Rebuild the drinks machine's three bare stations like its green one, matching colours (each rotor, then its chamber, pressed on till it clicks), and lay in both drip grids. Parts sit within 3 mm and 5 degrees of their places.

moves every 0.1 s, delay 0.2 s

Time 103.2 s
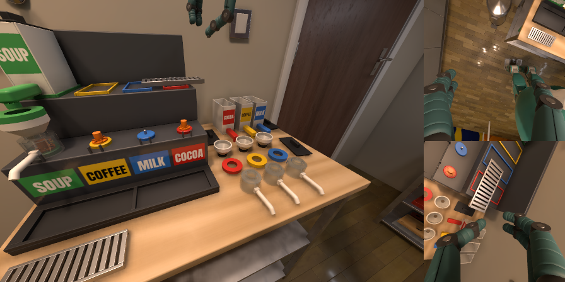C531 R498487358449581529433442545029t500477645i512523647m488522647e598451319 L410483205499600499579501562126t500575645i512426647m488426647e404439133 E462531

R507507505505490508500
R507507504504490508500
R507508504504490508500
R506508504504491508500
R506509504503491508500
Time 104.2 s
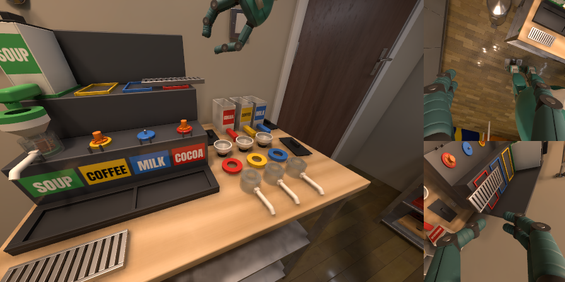C531 R504495362420558514444418513029t500477645i512523647m488522647e611452310 L410483205499600499579501562126t500575645i512426647m488426647e404439133 E462531

R501519504502485513500
R500520503501486513500e496542509
R499520502501486513500e493553509
R498522501500485514500e488561507
R497524501499485513500e480561507
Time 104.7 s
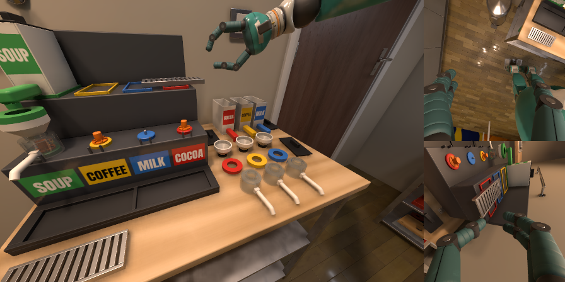C531 R504503358407537494463407499029t500477645i512523647m488522647e608469308 L409481201499600499579501561126t500575645i512426647m488426647e402438128 E462531

R496522502499487512500e474554506
R495522501498488511500e469546506
R496517500498490508500e472532505
R497512499498493505500e479521503
R498505500499497503500e489509502
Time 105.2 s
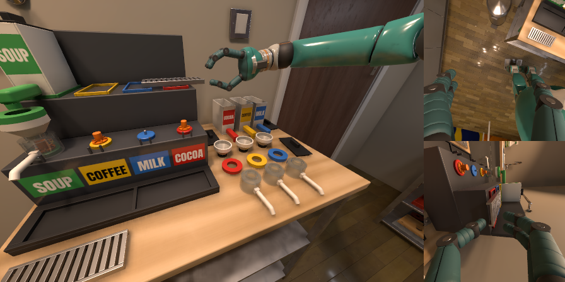C531 R502514358406517471484401495029t500477645i512523647m488522647e595496312 L409482201499600499579501561126t500575645i512426647m488426647e402438128 E462531

R499502500500499501500e496503501
hold
hold
hold
hold
R495499498t500502500i500497500m500498500
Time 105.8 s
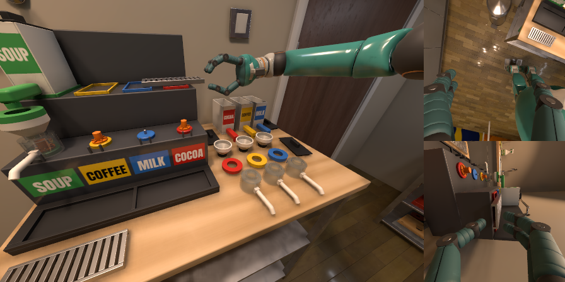C531 R502516363407514467487401495029t500477645i512523647m488522647e593499317 L410483205499600499579501562126t500575645i512426647m488426647e404439133 E462531

R489499496t500505499i500495499m500496499
R486499495500499500500t500502500i500498500m500498500e492509499
R485500496t500505499i500495499m500495499e489513499
R486500496t500499500i500501500m500500501e490511499
R488499496m500501500e493507500
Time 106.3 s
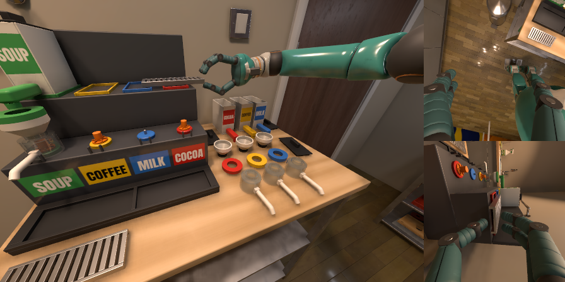C531 R497516361407514466487401495023t500480645i512519646m488520646e591501317 L410483205499600499579501562126t500575645i512426647m488426647e404439133 E462531

R493498498t500498501
Rm500501500
R500500500
Rt500503500i500496500m500496500
Rt500505500m500495500
Rt500505500i500495500m500495500
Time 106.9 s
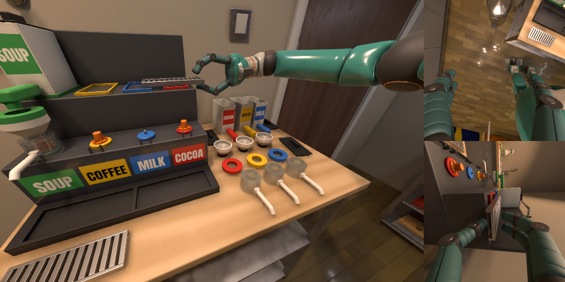C531 R493515355407514467486401495024t500479645i512520646m488520646e587503312 L409481201499600499579501561126t500575645i512426647m488426647e402438129 E462531

Rt500505500i500495500m500495500
Rt500505500i500495500m500495500
Rt500505500i500495500m500495500
Rt500505500i500495500m500495500
Rt500505500i500495500m500495500
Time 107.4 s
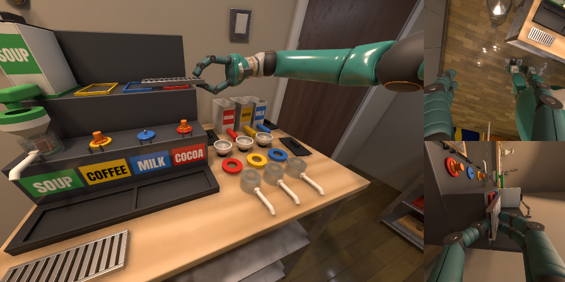C531 R493515355407514467487401495010t500486645i512514647m488513647e587503312 L409481201499600499579501561126t500575645i512426647m488426647e402438129 E462531

Rt500500499i500495500m500495500
Rt500501500i500499500m500499500
Rt500514493i500490495m500490495
R500500500500499500500t500527485i500481490m500481490
Rt500534476i500474484m500474484
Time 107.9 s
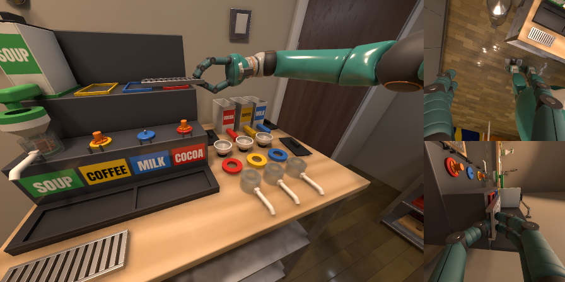C531 R493515355407514467487401495003t500489646i512509647m488509647e587503312 L409481201499600499579501561126t500575645i512426647m488426647e402438128 E462531

Rt500533477i500475485m500475485
Ri500475486
Rt500532478
hold
R500499500
R500494500e501502499
R501488500e501502499
R503483501e502498500
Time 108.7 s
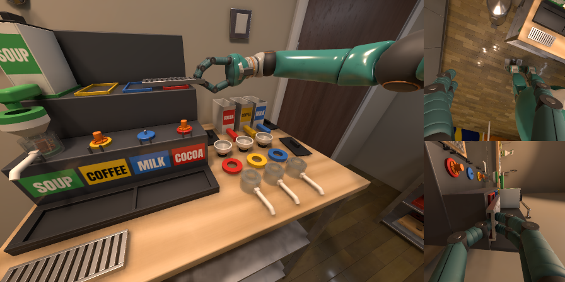C531 R493514355407514466487401495000t500492645i512507646m488507646e587503312 L409481201499600499579501561126t500575645i512426647m488426647e402438129 E462531

R505479502e504492501
R505481502
R504484502
R503490501
Rt500530480i500474485m500474485
